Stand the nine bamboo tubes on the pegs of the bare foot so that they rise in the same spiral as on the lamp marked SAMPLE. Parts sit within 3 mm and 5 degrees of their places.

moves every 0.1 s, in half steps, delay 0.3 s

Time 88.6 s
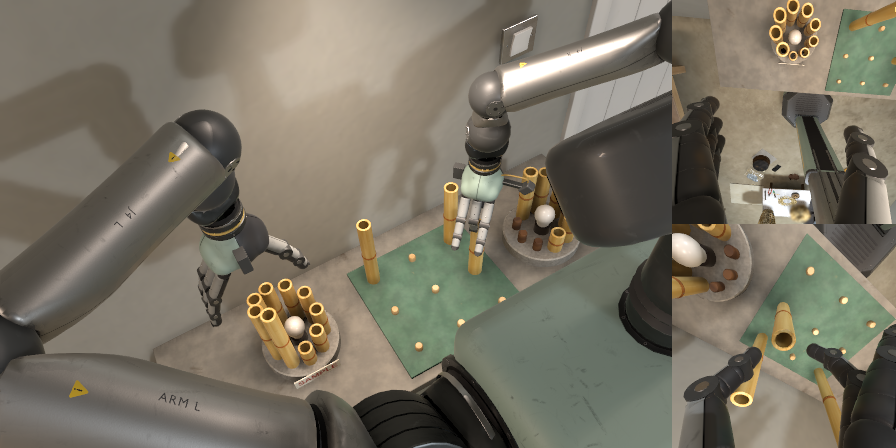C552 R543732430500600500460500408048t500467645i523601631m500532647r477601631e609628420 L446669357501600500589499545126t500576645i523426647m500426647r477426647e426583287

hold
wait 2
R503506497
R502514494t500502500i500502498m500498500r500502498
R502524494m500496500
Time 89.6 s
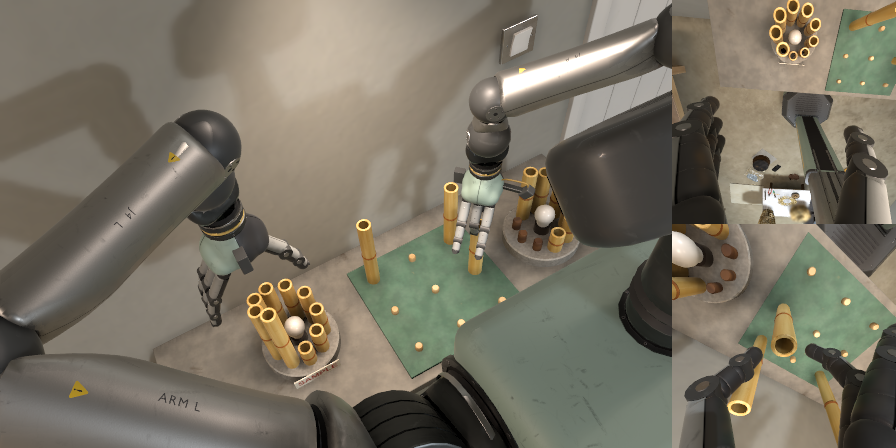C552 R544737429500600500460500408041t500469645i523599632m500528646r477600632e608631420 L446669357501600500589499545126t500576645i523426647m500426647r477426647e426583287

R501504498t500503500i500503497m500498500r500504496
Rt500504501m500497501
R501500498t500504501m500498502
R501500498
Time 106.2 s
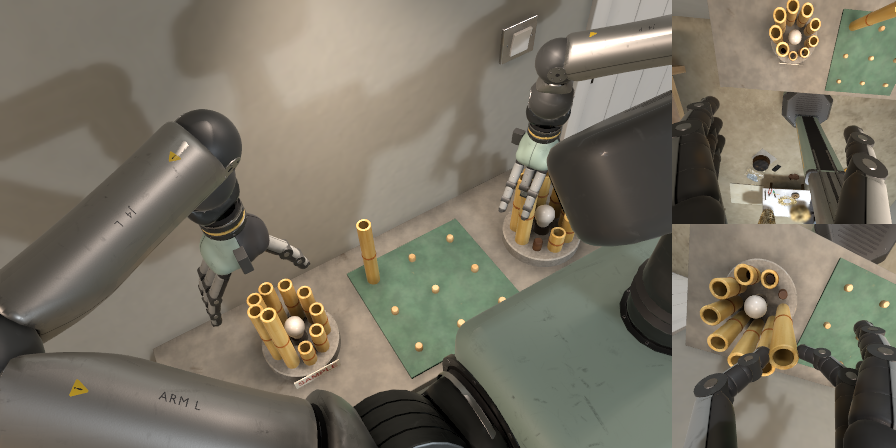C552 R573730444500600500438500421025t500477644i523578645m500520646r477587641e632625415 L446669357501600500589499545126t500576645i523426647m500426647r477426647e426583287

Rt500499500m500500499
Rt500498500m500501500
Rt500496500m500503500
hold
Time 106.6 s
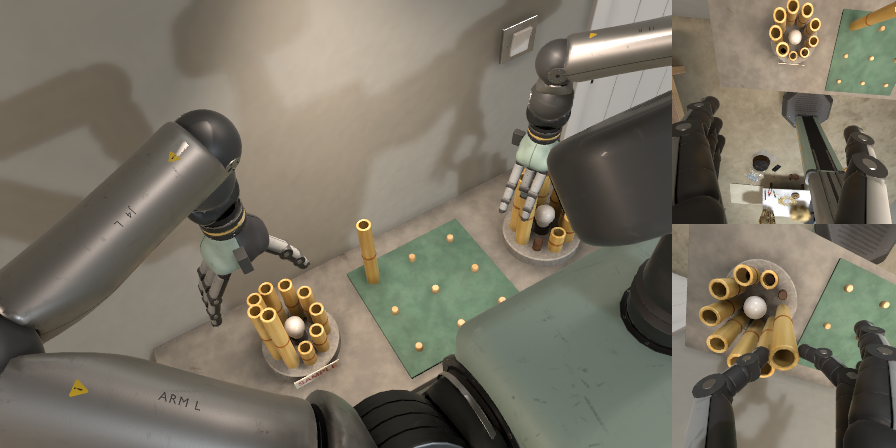C552 R573731444500600500438500421029t500476644i523579645m500522646r477587641e632626415 L446669357501600500589499545126t500576645i523426647m500426647r477426647e426583287

R501494498t500498500i500507496r500504497
R501482498t500496500i500513492m500505500r500508494
R499464497t500494500i500514492m500507500r500509494
R491444496i500513491r500510492
R475432492500498500500i500511492r500509493
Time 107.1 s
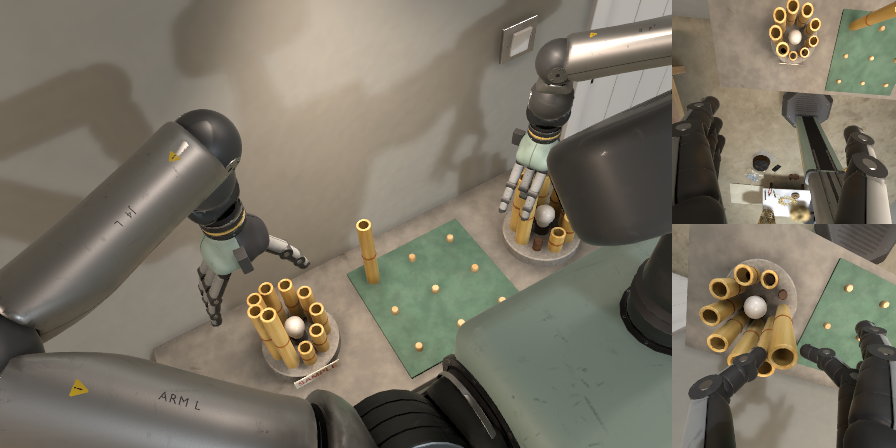C552 R573729444500600500438500421037t500471645i523584642m500526646r477590639e633625415 L446669357501600500589499545126t500576645i523426647m500426647r477426647e426583287

R447434488500496500500i500509493e458464509
R420444484500494500500e426452514
R405460480499492497500r500501499e408460516
R395474479501492498500i500501499e404478514
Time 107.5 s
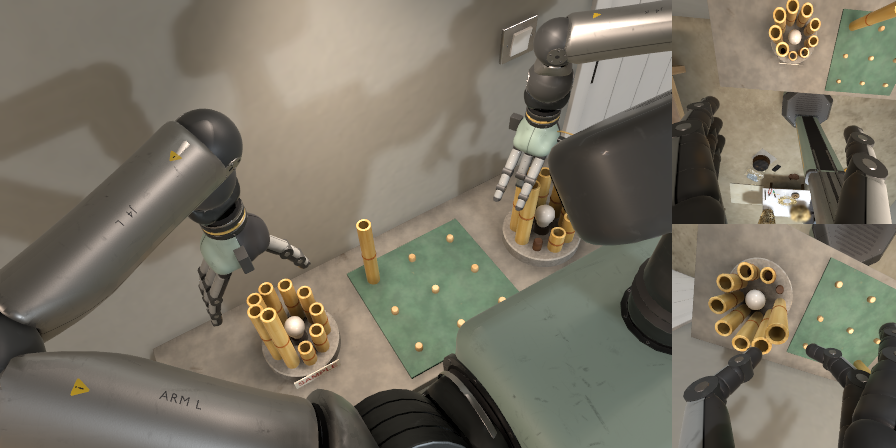C552 R566716443499600500439500420047t500467644i523600632m500532647r477601631e630619415 L446669357501600500589499545126t500576645i523426647m500426647r477426647e426583287

R392490480500492500500e399496512
R393502478500492500500r500502498e398504508
R397510479500492500500e399508502
R397514479499490502500e394514496
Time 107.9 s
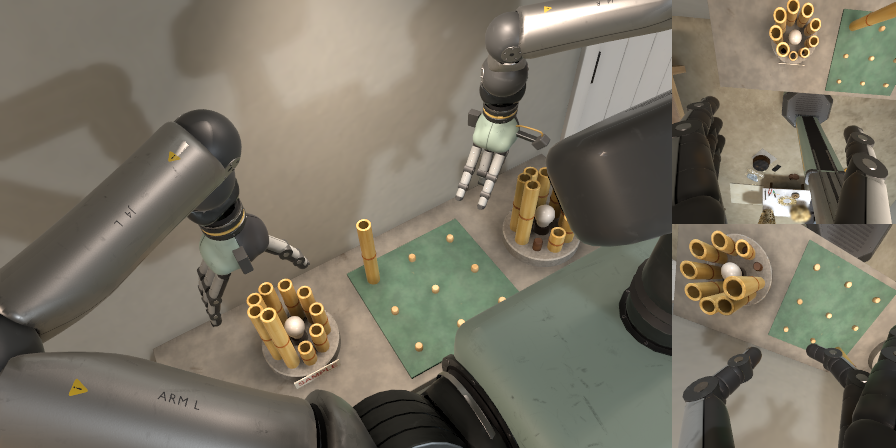C552 R544710439500600500444500417048t500466644i523602630m500532647r477601631e610613418 L445669357501600500589499545126t500576645i523426647m500426647r477426647e426583287

R397516479499490502500e395518489
R395520479500490500500e389520481
R397520479502492501500
R400522483502492501500
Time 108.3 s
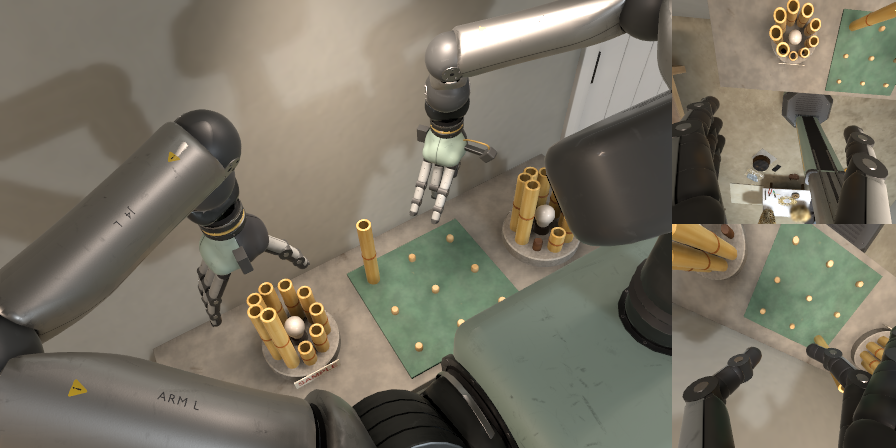C552 R520713435500600499450500413048t500466644i523603629m500532647r477601631e587615417 L446669357501600500589499545126t500576645i523426647m500426647r477426647e426583287

R404522482501490503500
R412522483501492503500
R428518487502494501500
R443514491502494501500
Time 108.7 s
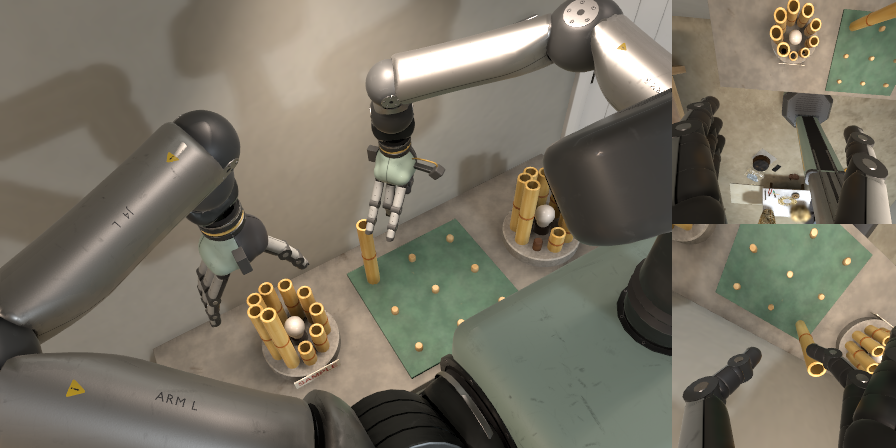C552 R497719431501600500456500410048t500466644i523603629m500532647r477601631e563621410 L445669357501600500589499545126t500576645i523426647m500426647r477426647e426583287

R462510494
R480504497499498502500
R493502495
hold
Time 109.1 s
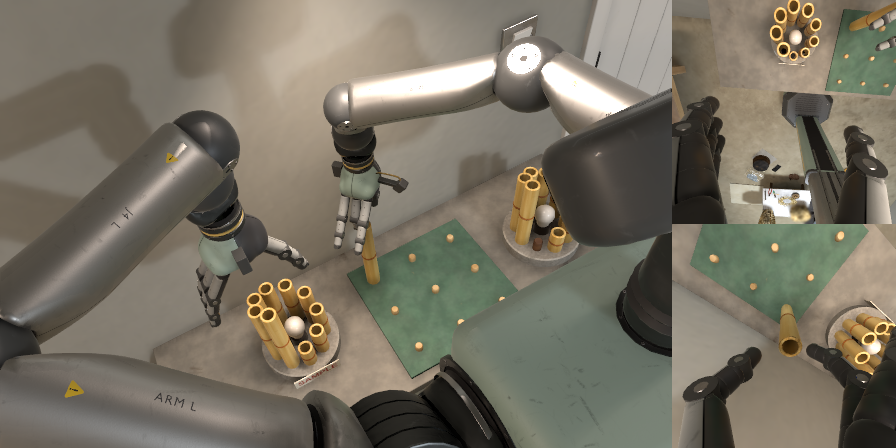C552 R483722429501600500460500408048t500466644i523603629m500532647r477601631e548626401 L445669357501600500589499545126t500576645i523426647m500426647r477426647e426583287

R505498498
hold
hold
hold
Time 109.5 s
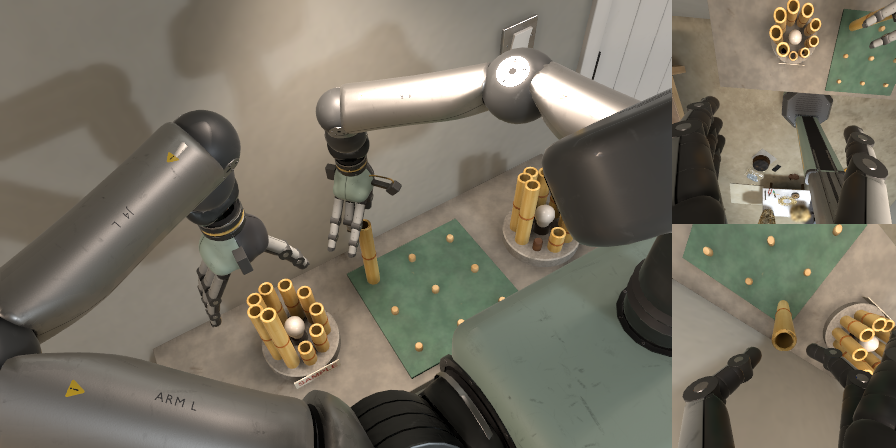C552 R482723429500600499460499408048t500466644i523603629m500532647r477601631e547627399 L446669357501600500589499545126t500576645i523426647m500426647r477426647e426583287

R507498498
hold
R507498498
hold
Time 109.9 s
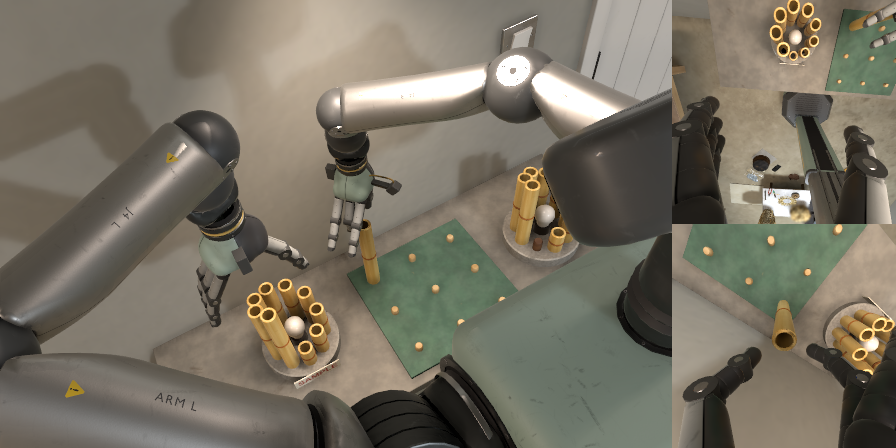C552 R482723429500600499460500408048t500466644i523603629m500532647r477601631e547627400 L445669357501600500589499545126t500576645i523426647m500426647r477426647e426583287

hold
hold
R504504495
R505512493t500501500m500498500r500502498
R505522493m500497499
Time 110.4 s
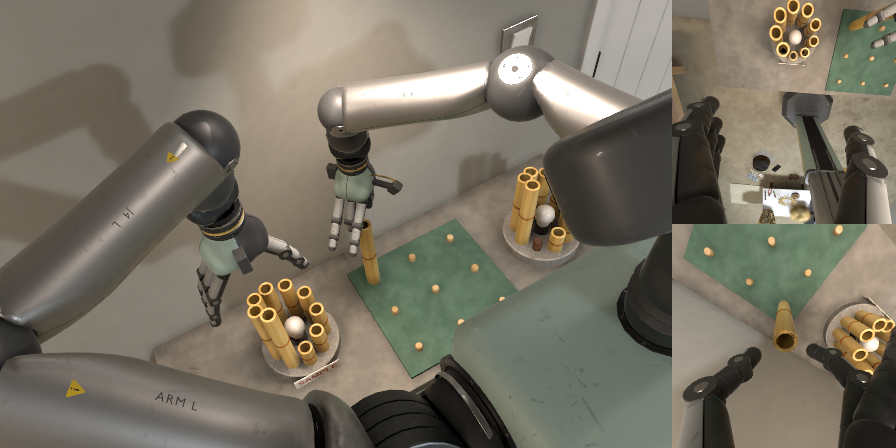C552 R482723429500600499460500408048t500466644i523603629m500532647r477601631e547627400 L445669357501600500589499545126t500576645i523426647m500426647r477426647e426583287

R506526496t500507499i500497503m500490498r500499500
R505524498t500502500i500500499m500498500r500502498
R503520497t500504501m500497501
R503510497t500504501i500501499m500497501
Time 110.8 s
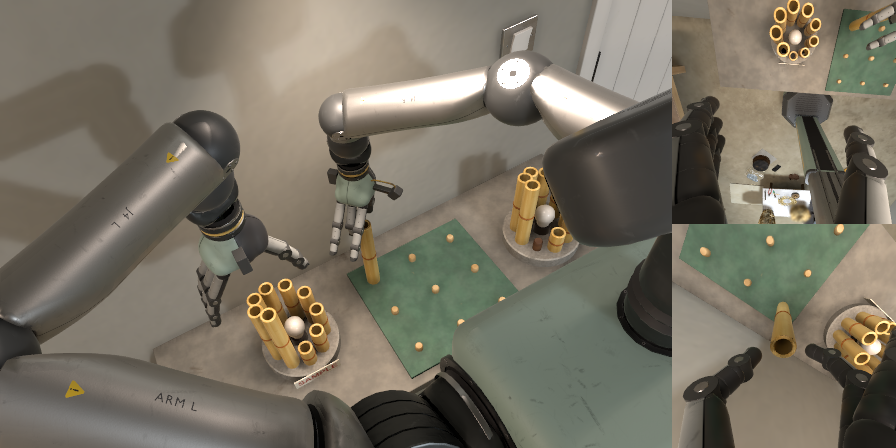C552 R482727428500600499460500408043t500468644i523602630m500528646r477599632e547630400 L445669357501600500589499545126t500576645i523426647m500426647r477426647e426583287

R505504498
Rt500505500m500495500
R505500498t500505500m500496500
Rt500505500m500496500
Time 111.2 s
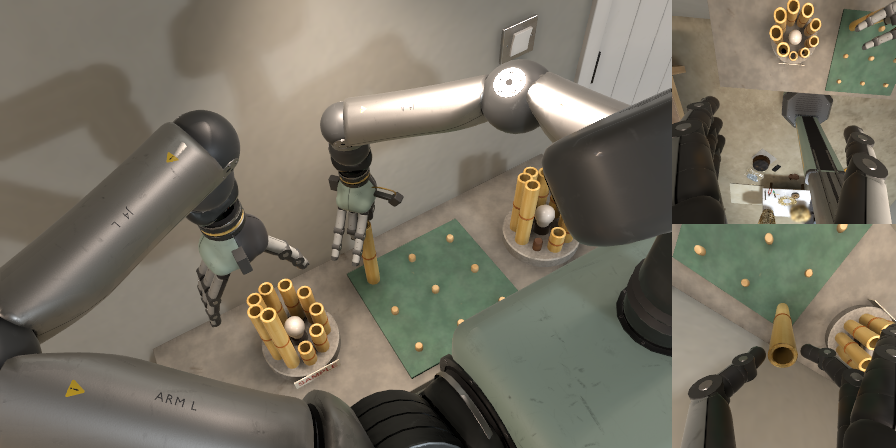C552 R482730428500600499460500408034t500472645i523600632m500524646r477599632e546632399 L445669357501600500589499545126t500576645i523426647m500426647r477426647e426583287

Rt500501500m500499500
Rt500507498i500500499m500488496r500502498
Rt500514495i500497502m500478491r500499501
R504496500t500518493i500494505m500473488r500495504
R504484500i500494504m500475489r500494505
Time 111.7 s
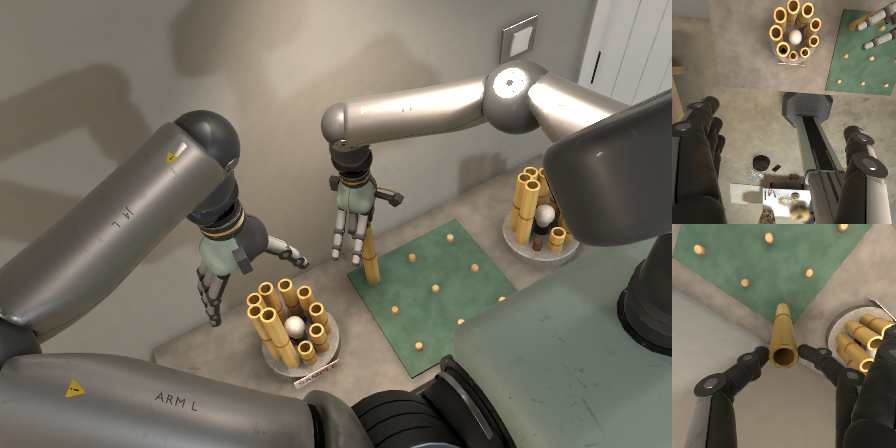C552 R482730428500600499460500408028t500476645i523601631m500522647r477599632e546632399 L445669357501600500589499545126t500576645i523426647m500426647r477426647e426583287

R505468498t500518493i500496503m500474489r500494505
R512450496i500497502r500495504
R523436496i500499501r500496503
R549432495e552446533
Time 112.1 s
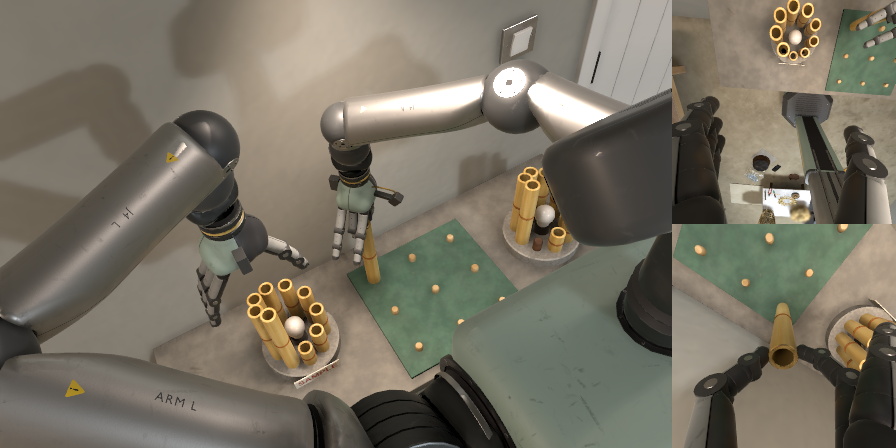C552 R482728428500600500460500408025t500477644i523592638m500520646r477594636e547630400 L445669357501600500589499545126t500576645i523426647m500426647r477426647e426583287

R573436494e574440541
R590448494e590456545
R599462493500500500500e593460538
R605472494e594454528
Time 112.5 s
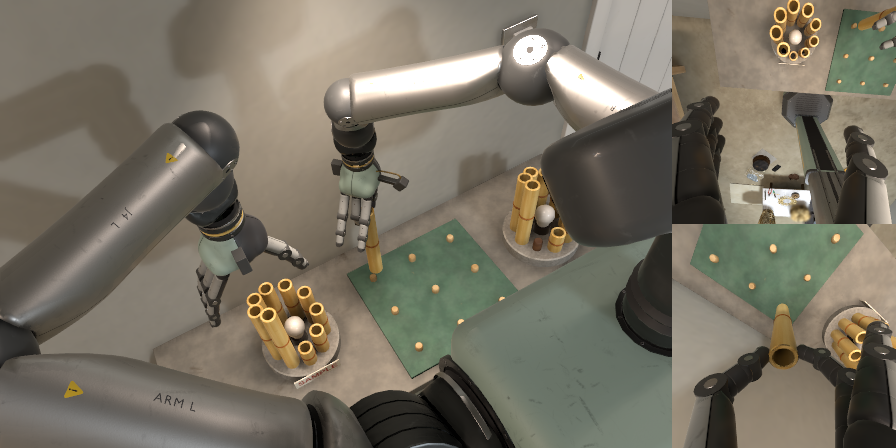C552 R489715428500600500460500408025t500477644i523589640m500520646r477590639e560618407 L445669357501600500589499545126t500576645i523426647m500426647r477426647e426583287

R604480491
R604486493
R605494494499502497500
R607500494
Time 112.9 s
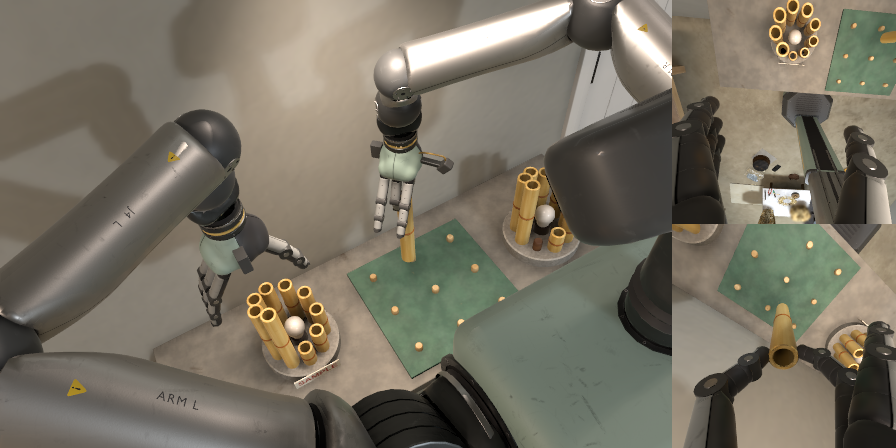C552 R510708427499600501460500408025t500477644i523589640m500520646r477590640e582609415 L446669357501600500589499545126t500576645i523426647m500426647r477426647e426583287

R607504496500500500500e595496504
R608504499e595496498
R603504499
R606508502
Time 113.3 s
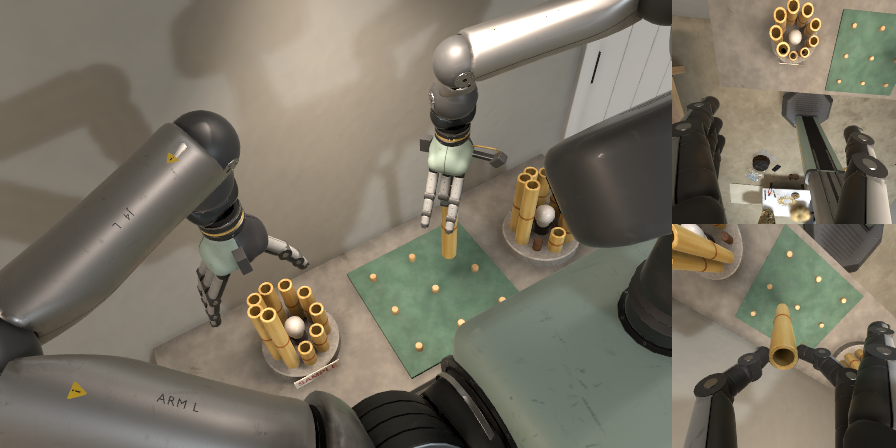C552 R533707425500600500460500409025t500477644i523589640m500520646r477590640e605608417 L445669357501600500589499545126t500576645i523426647m500426647r477426647e426583287

R603510505
R598512512
R591514520e571512478
R575514527
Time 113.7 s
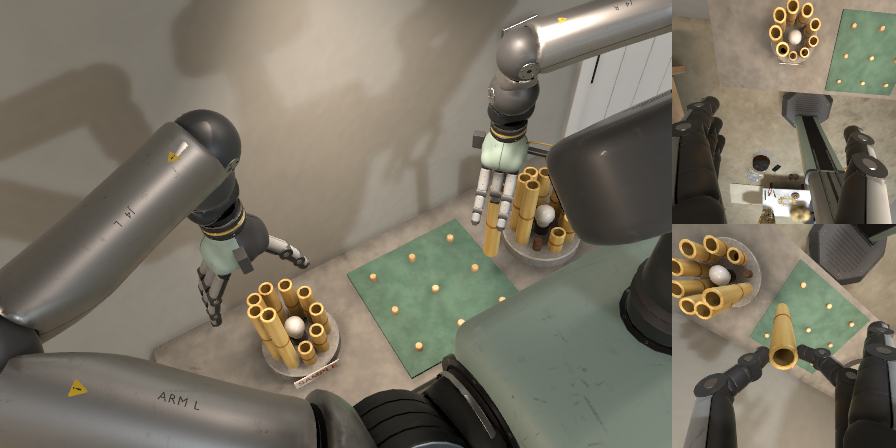C552 R556709426500600500460500408025t500477644i523589640m500520646r477590640e626610415 L446669357501600500589499545126t500576645i523426647m500426647r477426647e426583287

R559514531
R543512532
R532510529
R520506521
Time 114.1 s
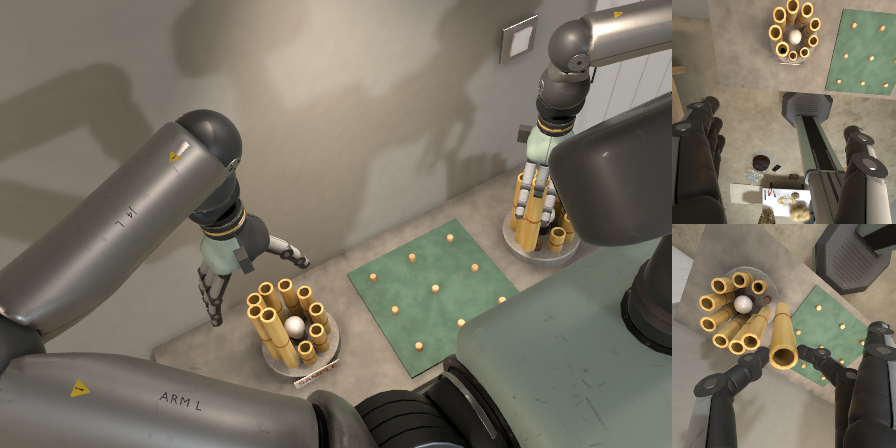C552 R574712431500600500460500408025t500477644i523589640m500520646r477590640e640613410 L446669357501600500589499545126t500576645i523426647m500426647r477426647e426583287

R512504513
hold
hold
hold
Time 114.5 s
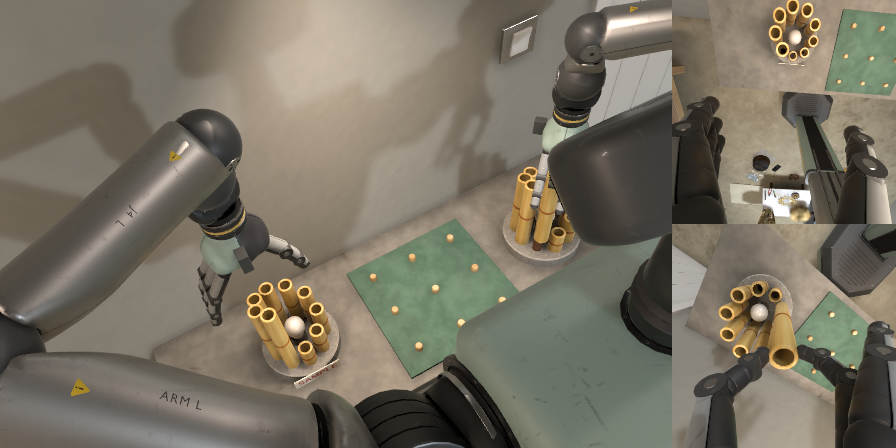C552 R581715437500600500460500408025t500477644i523589640m500520646r477590640e643614409 L446669357501600500589499545126t500576645i523426647m500426647r477426647e426583287

hold
hold
R496498499
hold
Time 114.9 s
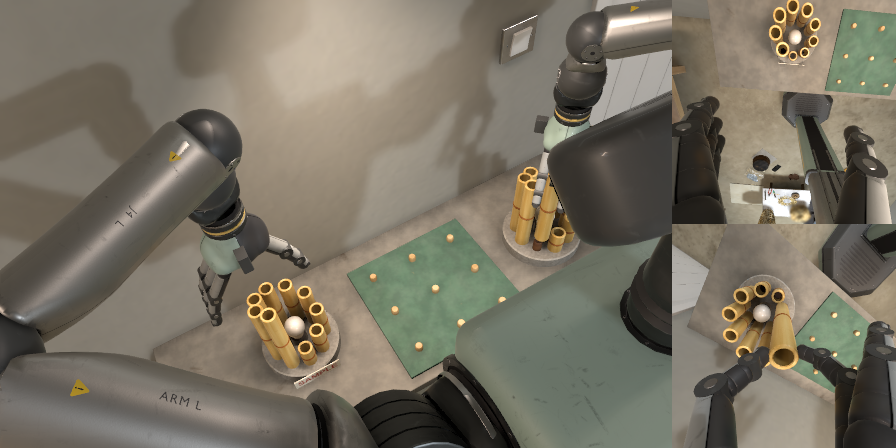C552 R581715437500600500460500408025t500477644i523589640m500520646r477590640e643614409 L446669357501600500589499545126t500576645i523426647m500426647r477426647e426583287

hold
hold
R500500496
R497500492
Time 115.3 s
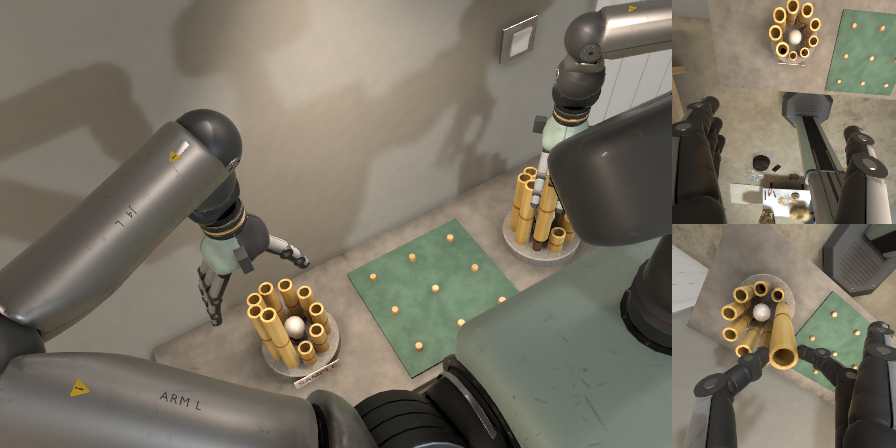C552 R581715438500600500460500408025t500477644i523589640m500520646r477590640e642614409 L446669357501600500589499545126t500576645i523426647m500426647r477426647e426583287

R494502493
R496504494
R496504494
R498504495
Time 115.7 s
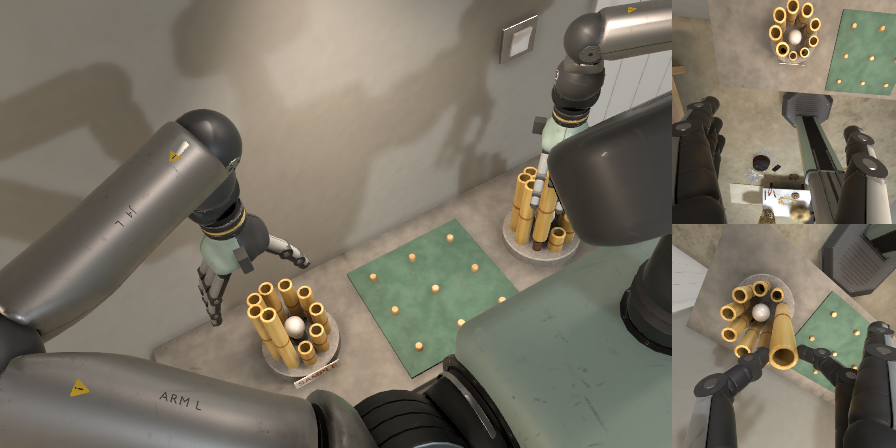C552 R580715437500600500460500408025t500477644i523589640m500520646r477590640e642615410 L446669357501600500589499545126t500576645i523426647m500426647r477426647e426583287

R499506497
R501508498
R501508496
R501508496
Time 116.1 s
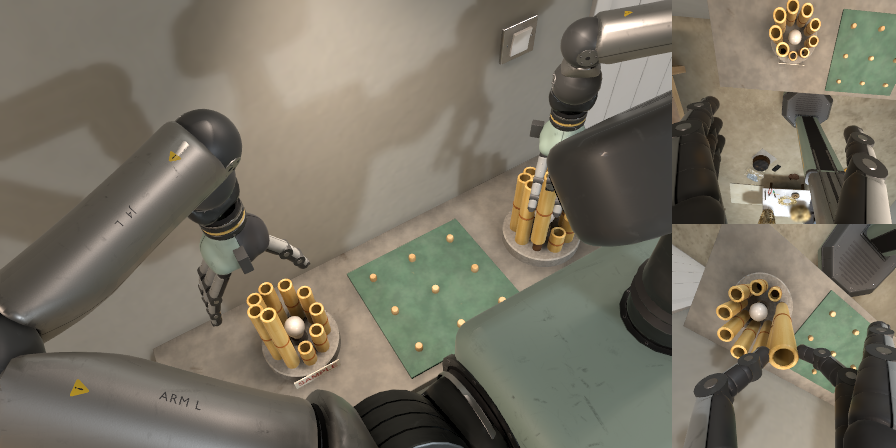C552 R579717436500600500460500408025t500477644i523589640m500520646r477590640e641615410 L446669357501600500589499545126t500576645i523426647m500426647r477426647e426583287

R501508498
R499508497
R499508497
R501508498
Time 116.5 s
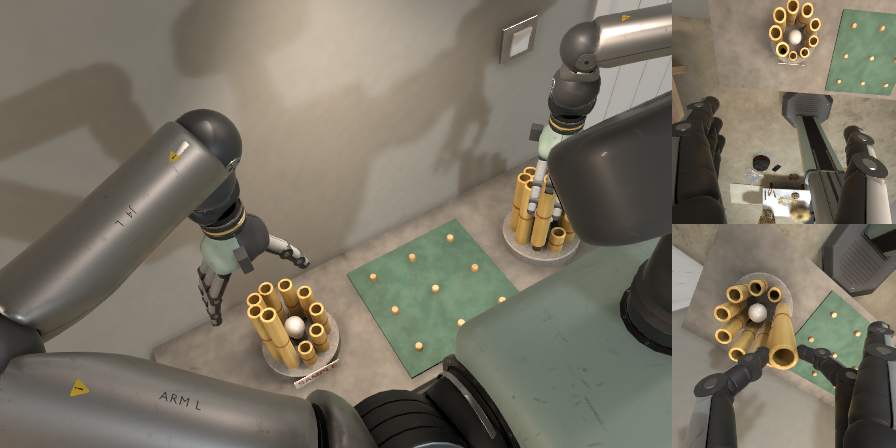C552 R579719436500600500460500408025t500477644i523589640m500520646r477590640e641616411 L446669357501600500589499545126t500576645i523426647m500426647r477426647e426583287

R501508498
R501508496
R501508496
R501508498
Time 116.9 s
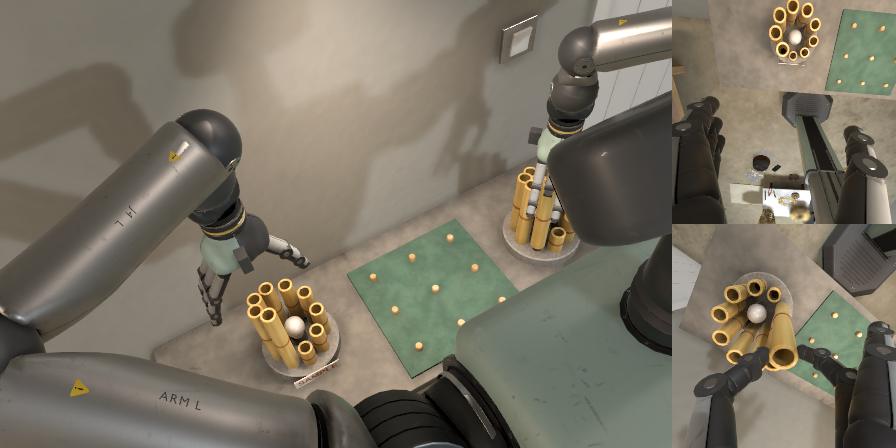C552 R579721436500600500460500408025t500477644i523589640m500520646r477590640e640617411 L446669357501600500589499545126t500576645i523426647m500426647r477426647e426583287

R501508498
R501508498
R501508498
R501506498
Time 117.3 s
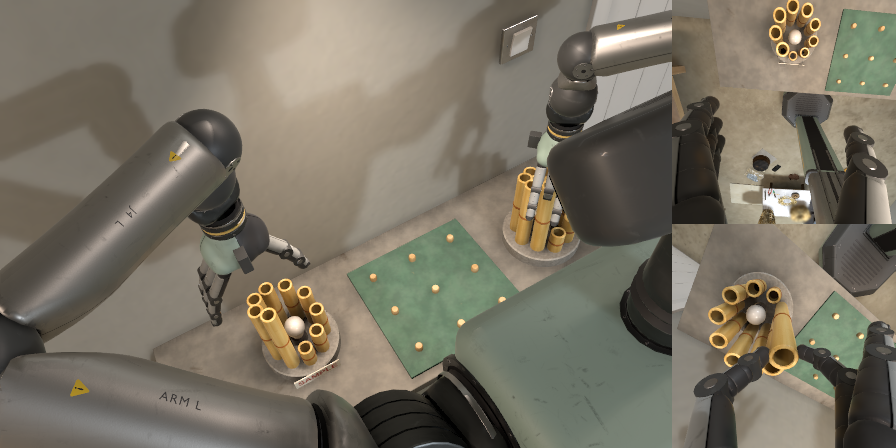C552 R579724436500600500460500408025t500477644i523589640m500520646r477590640e640618411 L446669357501600500589499545126t500576645i523426647m500426647r477426647e426583287

R501502496
R501498496
hold
hold
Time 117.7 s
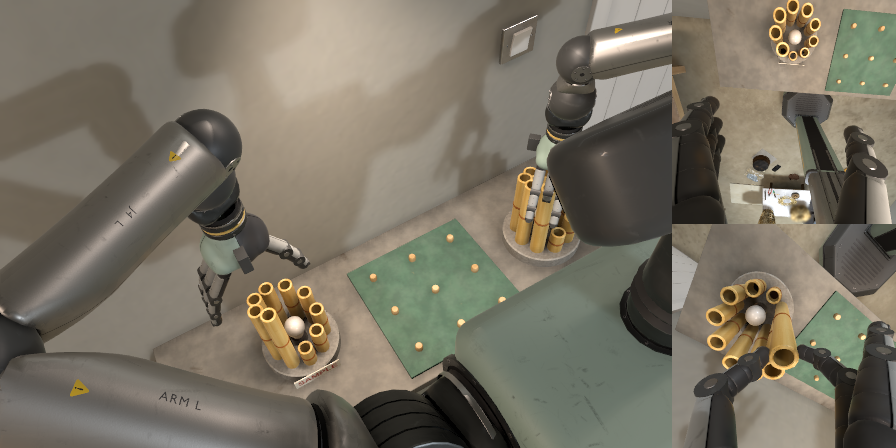C552 R579725436500600500460500408025t500477644i523589640m500520646r477590640e639619412 L446669357501600500589499545126t500576645i523426647m500426647r477426647e426583287

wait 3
R501500498t500510497m500485495
Rt500501500m500498500
Rt500499500m500501500
hold
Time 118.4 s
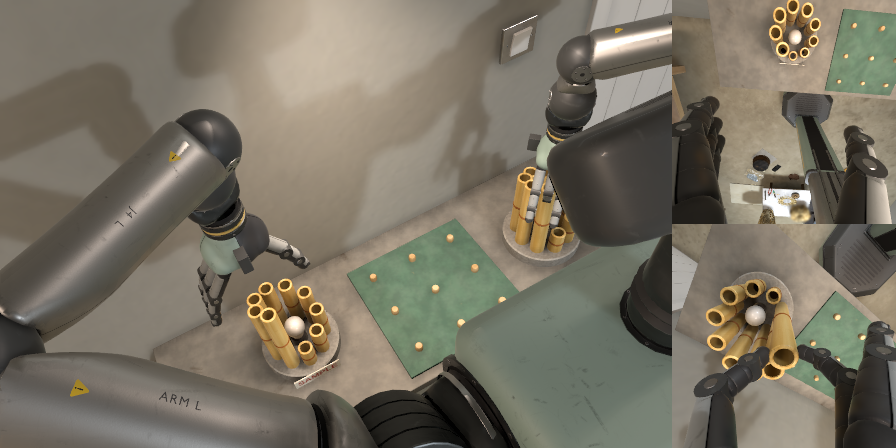C552 R579725436500600500460500408027t500476645i523589640m500521646r477590640e640619412 L446669357501600500589499545126t500576645i523426647m500426647r477426647e426583287

Rt500499500
R501500496t500499500m500500499
Rt500496500m500503500
R501498498t500498500m500501500
R501486498t500496500i500502499m500505500r500502499
R501472498t500493500i500507495m500508500r500506495
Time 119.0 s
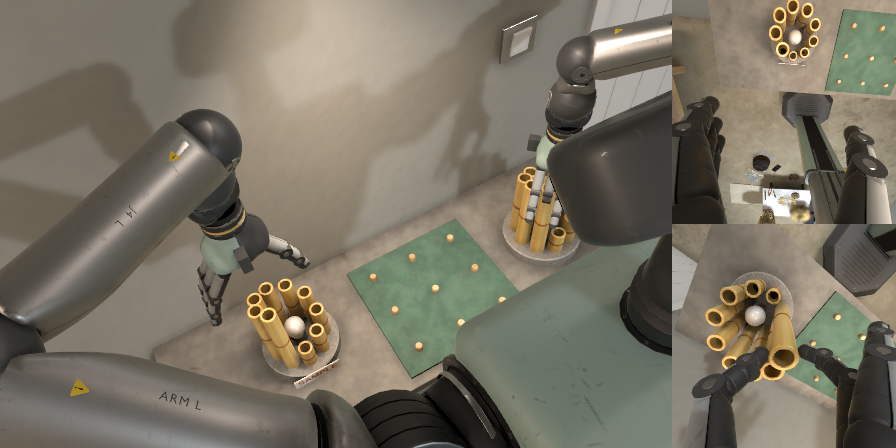C552 R579725436500600500460500408031t500474645i523589640m500523646r477590640e640619412 L446669357501600500589499545126t500576645i523426647m500426647r477426647e426583287

R500456494t500490500i500509493m500511500r500505496
R496440488t500488500m500512500r500511492
R488432470t500487500i500507494m500512500
R480434447i500507494m500509500
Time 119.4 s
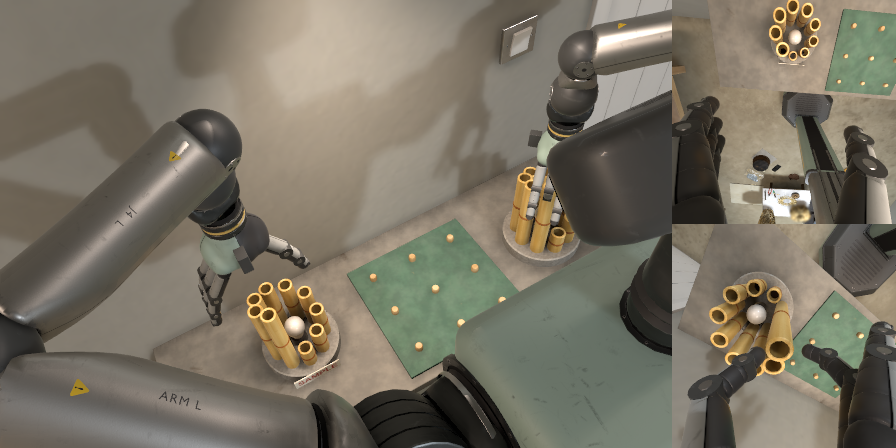C552 R579720436500600500460500408044t500468645i523594637m500530646r477591639e641617411 L446669357501600500589499545126t500576645i523426647m500426647r477426647e426583287

R472448429i500507494r500506494e494474498
R466460416i500504496e482472502
R467476414i500503498r500504496
R468486421r500504496
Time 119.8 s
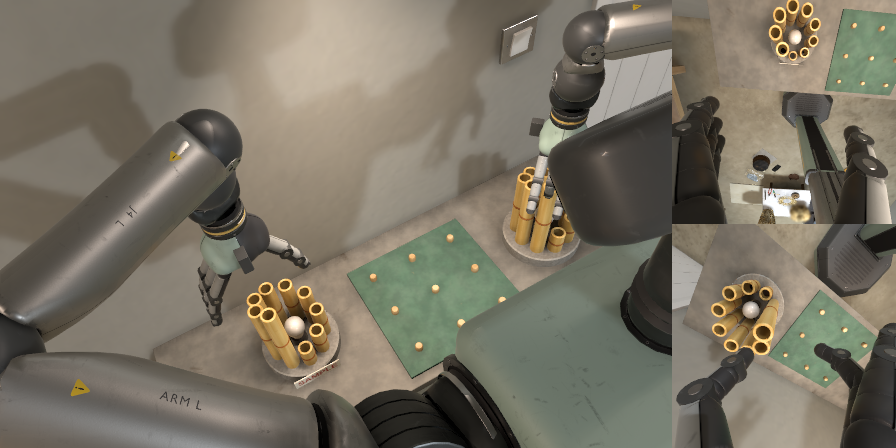C552 R575707426500600501460500408067t500457645i523600632m500542646r477599632e642612409 L446669357501600500589499545126t500576645i523426647m500426647r477426647e426583287

R474494434r500504496
R481498450
R487498463
R492498476
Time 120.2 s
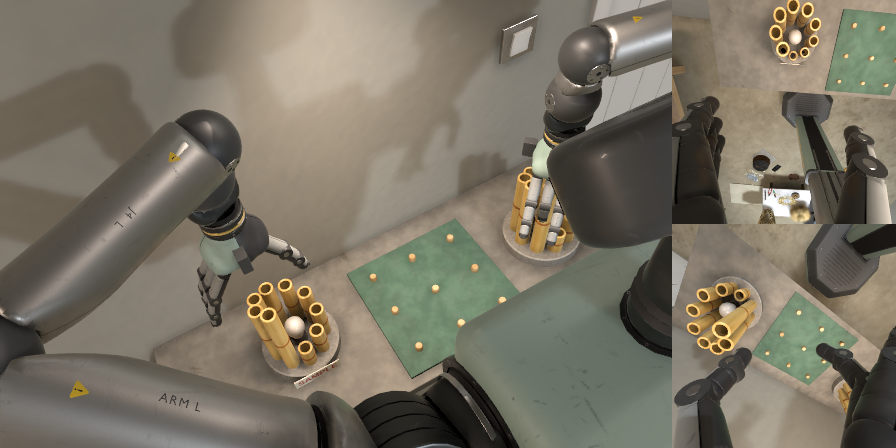C552 R568703410500600501460501408069t500455645i523602630m500542646r477599633e637608410 L446669357501600500589499545126t500576645i523426647m500426647r477426647e426583287

R497498486r500504496
hold
hold
hold
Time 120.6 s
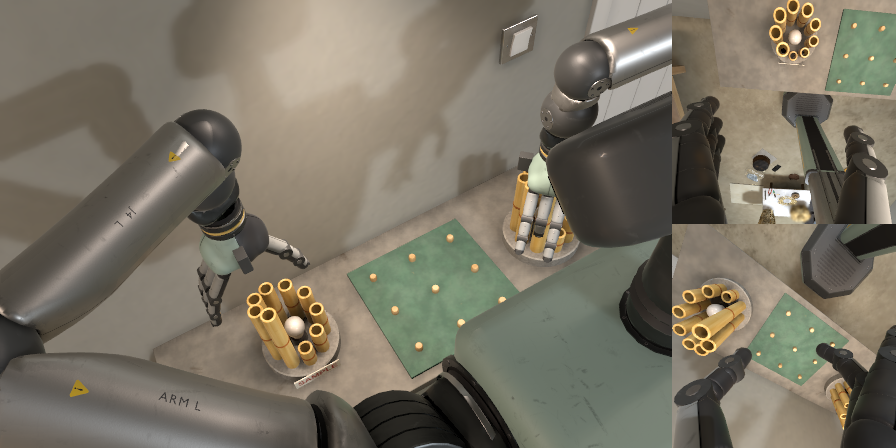C552 R565703404500600500460500408069t500455645i523601630m500542646r477598633e634608411 L446669357501600500589499545126t500576645i523426647m500426647r477426647e426583287

Rr500504496
hold
hold
R503500499r500506494
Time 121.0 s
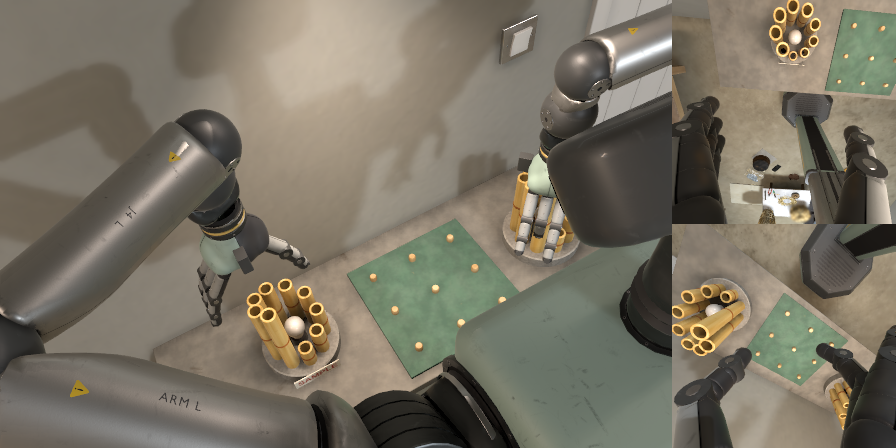C552 R565703404500600500460500408069t500455645i523601630m500542646r477598633e634608411 L446669357501600500589499545126t500576645i523426647m500426647r477426647e426583287

hold
hold
R501498498r500504496
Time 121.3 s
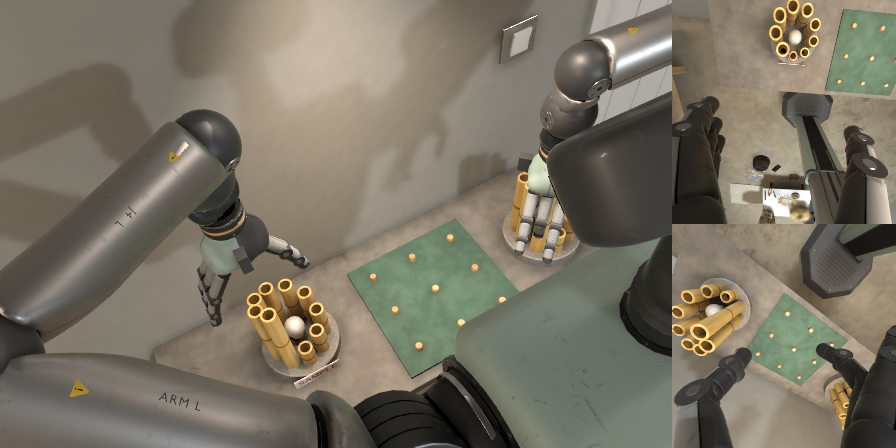C552 R565703404500600500460500408069t500455645i523601630m500542646r477598633e634608411 L446669357501600500589499545126t500576645i523426647m500426647r477426647e426583287

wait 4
Rr500504496
hold
hold
hold
Rr500504496
hold
hold
hold
Rr500504496
hold
hold
hold
Rr500504496
hold
hold
hold
Rr500504496
hold
hold
hold
Rr500504497
hold
hold
Rr500504496
done
